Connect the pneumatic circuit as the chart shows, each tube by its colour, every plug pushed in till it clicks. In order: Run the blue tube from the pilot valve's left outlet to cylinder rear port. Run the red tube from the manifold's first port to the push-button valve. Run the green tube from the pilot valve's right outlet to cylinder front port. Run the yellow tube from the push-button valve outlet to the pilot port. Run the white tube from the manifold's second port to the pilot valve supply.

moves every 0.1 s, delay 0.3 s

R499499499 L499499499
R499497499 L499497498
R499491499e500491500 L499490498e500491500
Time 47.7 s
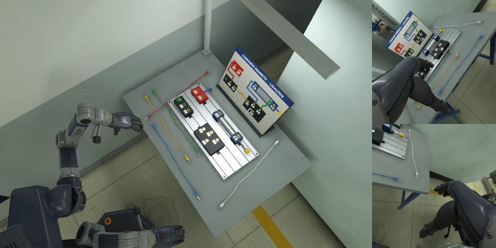C567 R467777244500600500599500516096t515488623i521606624m504606625r487607622l472604602e385777241 L421761351500600500401500484096t515512623i521394624m504394625r487393622l472396602e346768343

R499482498e500483500 L499482499e500483500
R499476498e501477500 L499475499e501478500
R499474498e501476501 L499474498e502476501
R499476499e501478501 L499476498e501478501
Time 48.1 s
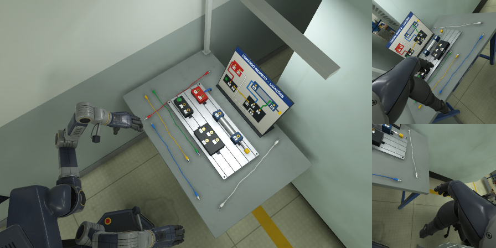C567 R468774244500600500599500516096t515488623i521606624m504606625r487607622l472604602e386776241 L421758351500600499401500484096t515512623i521394624m504394625r487393622l472396602e346766343

R499481499e500482500 L499481499e500482500
R499481499e500482500 L499481499e500482500
R499482498e500482500 L499481498e500483500
R499487498e498486499 L499486498e499487499
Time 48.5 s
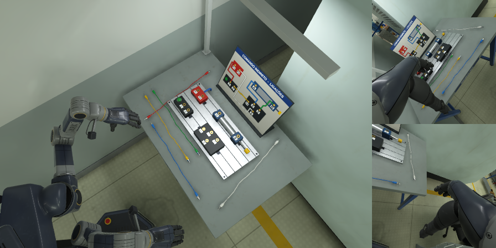C567 R467764244500600500599500516096t515488623i521606624m504606625r487607622l472604602e386766241 L420748351500600499401500484096t515512623i521394624m504394625r487393622l472396602e346756343

Re498493498 Le498494498
R499499499
hold
hold
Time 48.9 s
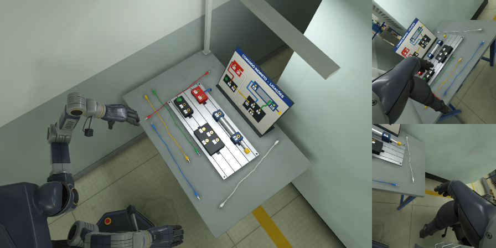C567 R467758244500600500599500516096t515488623i521606624m504606625r487607622l472604602e386758241 L421742351500600500401500484096t515512623i521394624m504394625r487393622l472396602e346749343

hold
B501500501
B508501508
B518503520
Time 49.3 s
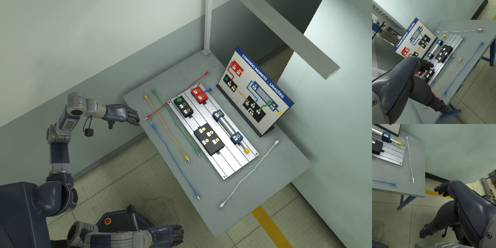C567 R467758244500600500599500516096t515488623i521606624m504606625r487607622l472604602e385758241 L421742351500600499401500484096t515512623i521394624m504394625r487393622l472396602e346749343

B529505532
B539507542
B547509551
B552511557
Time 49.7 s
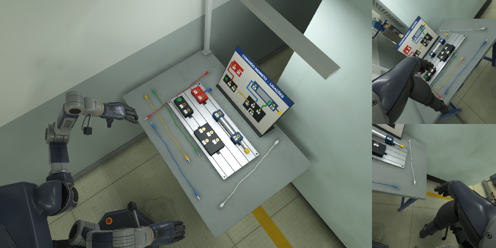C567 R470757250501600500598499520096t515488623i521606624m504606625r487607622l472604602e388758242 L419741354500600500402500480096t515512623i521394624m504394625r487393622l472396602e346749344

B554512560
B555512561
B553511559
B548509554
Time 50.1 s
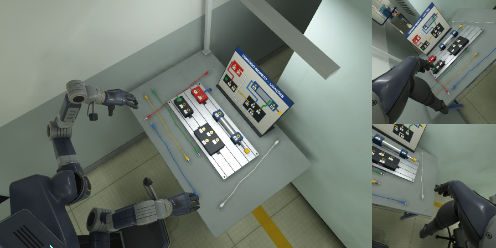C567 R484758276500600500594500535096t515488623i521606624m504606625r487607622l472604602e403758254 L418742371500600499406500465096t515512623i521394624m504394625r487393622l472396602e346749348

B541508546
B533506536
B523504525
B512502513
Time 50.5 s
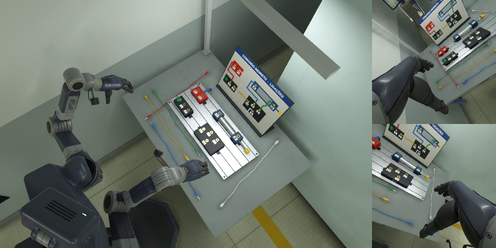C567 R493758306500600499586500551096t515488623i521606624m504606625r487607622l472604602e417758271 L411742388500600499414499449096t515512623i521394624m504394625r487393622l472396602e344749353

hold
hold
hold
hold
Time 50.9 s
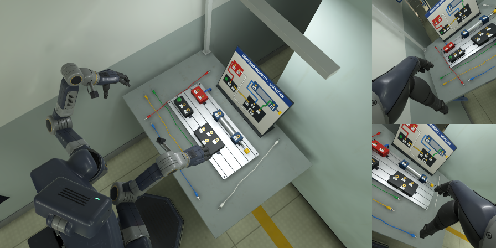C567 R495758318500600499583500556096t515488623i521606624m504606625r487607622l472604602e422758279 L408742394500600499417499444096t515512623i521394624m504394625r487393622l472396602e343749355

hold
hold
hold
hold
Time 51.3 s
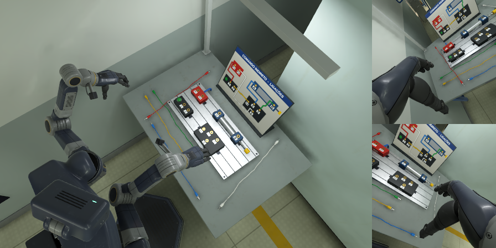C567 R495758317500600500583500556096t515488623i521606624m504606625r487607622l472604602e422758279 L408742393500600499417500444096t515512623i521394624m504394625r487393622l472396602e343749355

hold
hold
Lm500502500
Li498500500m500519499r500511501l500502501
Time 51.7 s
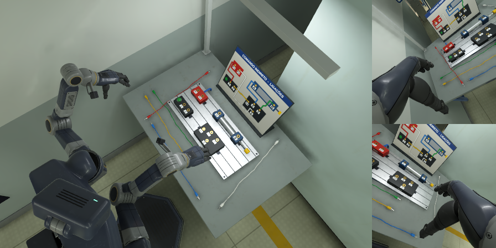C567 R495758317500600500583500556096t515488623i521606624m504606625r487607622l472604602e422758279 L408742394500600499417500444096t515512623i521394624m504394625r487393622l472396602e343749355

Li496500500m500544485r500542494l502524507
Li495500500m501554462r502563467l506554496
Lm502539457r503549448l507560468
Li498500500m502516471r502521458l504536455
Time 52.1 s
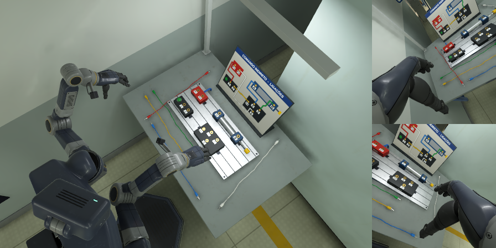C567 R495758317500600500583500556096t515488623i521606624m504606625r487607622l472604602e422758279 L408742394500600499417500444096t515512623i520394624m504408625r487402622l472398604e343749355

Ll501510466
Lm500501494l500500487
Lm500500495r500500498
Rm500498500 Lr500500498l501500498
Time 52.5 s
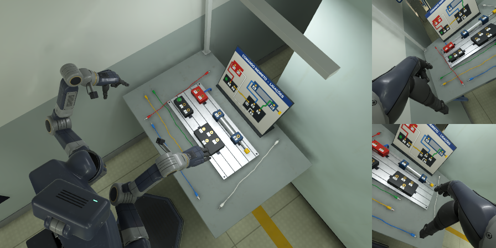C567 R495758317500600500583500556096t515488623i521606624m504606625r487607622l472604602e422758279 L408742394500600499417500444071t515512623i516395624m506456580r490461572l478462569e343749355

Ri498500500m500481499r500489501l500498501 Lr500500498
Ri496500500m500456485r500458494l502476507 Lr500500498
Ri495500500m502446462r502437467l506446496 Ll500499499
Rm502461457r503451448l507440468 Lr500499499
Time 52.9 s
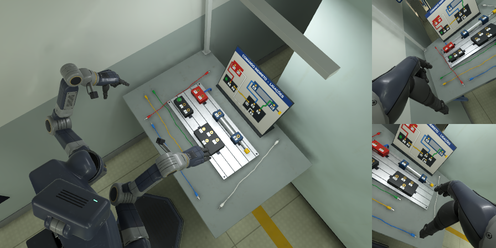C567 R495758317500600500583500556096t515488623i521606624m504604625r487606622l472604602e422758279 L408742394500600499417500444072t515512623i515394624m506456574r490461569l479462562e343749355

Ri498500500m502484471l505464455 Lr500499499l500499499
Rl501490466
Rm500499494l500501485
Rt500501500i500499500m500500495r500501495 Lt500499500i500501500
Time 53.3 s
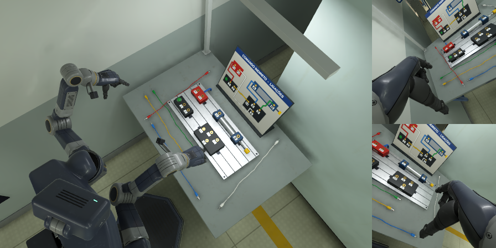C567 R495758317500600500583500556072t515488623i516604624m506545584r490540579l478540585e422758279 L408742394500600499417500444072t515512623i515394624m506456574r490460567l479461560e343749355

R500501498t500509501i500491501l500501497 L501501498t500491502i500509502
R500503497499500499500t500514501i500488501 L502503498501500501500t500487501i500512501
R500509494497500498500t500514499i500485495 L504511497504500502500t500486499i500515496
R500517491494500496500t500512493i500486489 L508521496507500504500t500489494i500512491
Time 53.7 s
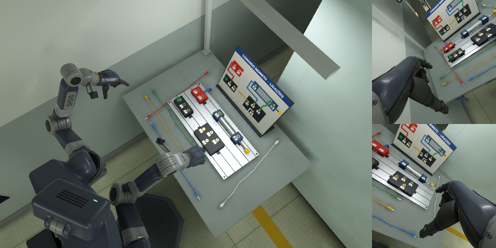C567 R495758317500600500583500556070t515489623i515604624m506544575r490540568l479539561e422758279 L408742394500600499417500444070t515511623i515396624m506456574r490460566l479461560e343749355

R500524488492500494500t500513485i500487484 L512530495508501506500t500489488i501513483
R501529487490501492500t501510485i501489488 L514536494510501507500t501489484i501511487e500521492
R501532486489501492500t501511489i501492494 L515540494511500508500t501489488i501510493e499523490
R501532485489500492500t500504496i500498499 L515540494512500508500t500495494i500503499e502524491
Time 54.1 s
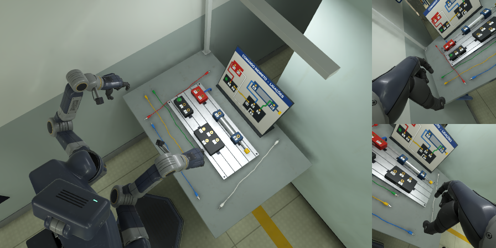C567 R495764315504600493583500556040t515508620i515583617m506544574r490540566l478539559e422762278 L410749393496600506417500444042t515493621i515416618m506456574r490460566l479461560e343752354

R501532485489500492500t500503499i500498500 L516540494512501508500t500497498i500503500e503524491
R501532486489501492500t500501499i500498499 L516540494511501508500i500502499e503523491
R500532486489501492500t500505499i501493498m500500498r500500498l501500498 L515540494511500507500t500494499i501506498m500500498r500500498l500500498e505523490
R500532486489500492500t500501500i500498500m501500500r499500500l501500500 L515541494512500507500t500499500i500502500m499500500r500500499l500500499e506524489
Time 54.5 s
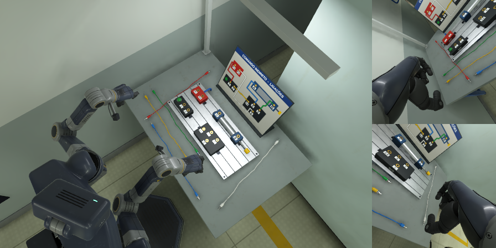C567 R496777308516596477583500556025t516519607i516574608m506544574r490540566l478539559e421776270 L417766392484596523417500445026t516482607i516426608m506456574r490460566l479461560e344762351

R501533486489500493500t501505499i501495499m500500498r500500498l500500499 L515541494512501508500t500495499i500504499m500500498r500500498l500500499e507523490
R501533485489501493500t501500500i499503501m500500501r500500501l500500501 L516540494512501508500t500500501i499497501m500500501r500500501l500500501e508521491
R501533485489501492500t500499500 L516540495512501507500e509520491
R501533486489500492500 L515540495512501507500e509519491
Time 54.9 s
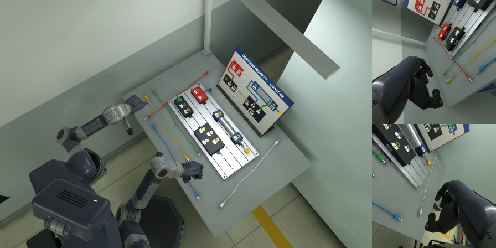C567 R497791302526588460583500555020t516522606i517569607m507544573r490540565l479539559e421788259 L423785390474588539416500445020t516479606i517431607m506456573r490460565l478461559e346772347

R500533486489500493500i500501500 L514541495511501508500t500501500i500499500e511517493
R501533485489500493500 L515541495511501508500e513515495
R501534487490500493500 L514541495511500507500e513515496
R501535489492501494500 L512541496510500505500e512513497
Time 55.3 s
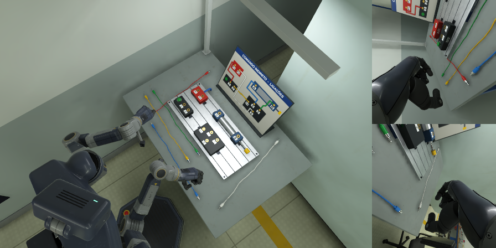C567 R497806296535577446584500554021t517522606i517572608m506544574r490540566l479539559e424798248 L429802389466577554416500446021t516478607i517428608m506456574r490460566l478461559e349781343

R500532491494501496500 L508536497507501504500e508509497
R500526494497500498500 L504528498
R499519497 L501519498501500501500
R499512499 L499513498501500500500
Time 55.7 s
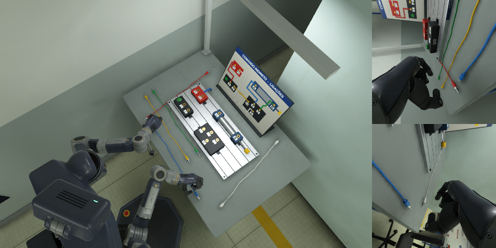C567 R498820290541564435584500554021t517522606i517572607m506544574r490540566l479539559e428804239 L435820388459565564416500446021t516478607i517428608m506456574r490460566l478461560e355787341

R500507499 L500507499
hold
R500500499
hold
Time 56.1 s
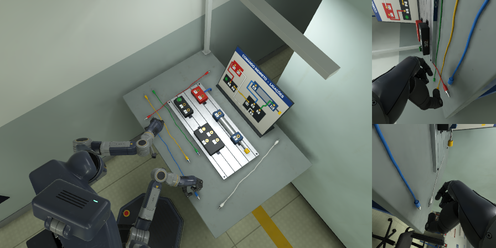C567 R498828289542563434584500554021t517522606i517572607m506544574r490540566l479539559e430805235 L436828388459563566415500447021t516478607i517428608m506456574r490460566l478461560e356789340

hold
hold
hold
R499499498 L499498498
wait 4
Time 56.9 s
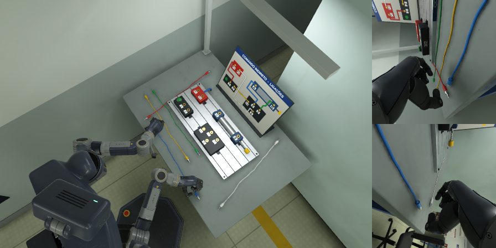C567 R498828289542563435584500554021t517522606i517572607m506544574r490540566l479539559e430805235 L436828388459563566415500447021t516478607i517428608m506456574r490460566l478461560e356789340

L499500498
L499502497500499500500e501499503
L499503497e501497506
L499503498500499500500e501495508
Le501494508
hold
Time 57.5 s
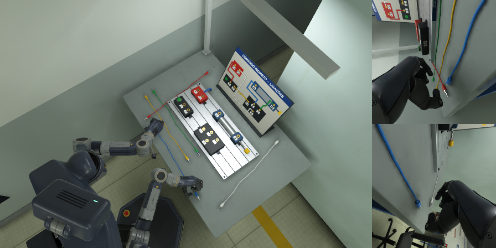C567 R498828289542563435584500554021t517522606i517572607m506544574r490540566l479539559e430806235 L435829387458563566416500446021t516478607i517428608m506456574r490460566l478461560e356789340

hold
R502505496t500504500i500496500 L498505500t501496500i501504500
R505511494t501505500i501495500 L497510503500501500500t501495500i501505500
R506516493i501495500e510505492 L496514504i501505500
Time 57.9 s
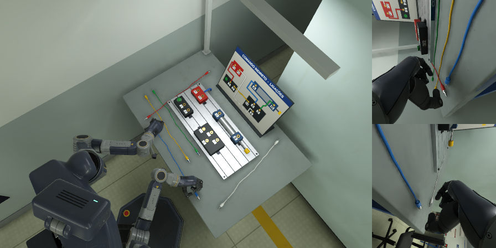C567 R498828289542563435584500554021t517522606i517572607m506544574r490540566l479539559e430805235 L435830387458563565416500446021t516478607i517428608m506456574r490460566l478461560e357787343

R505518493i500496500e511505492 L496516504i500504500
R503518495t500502500 L498516501t500498499
R501515498t500502500i500499500 L499513500t500498500
R500511499t499500500i500498500 L499510499t500501499i500502499l501500500
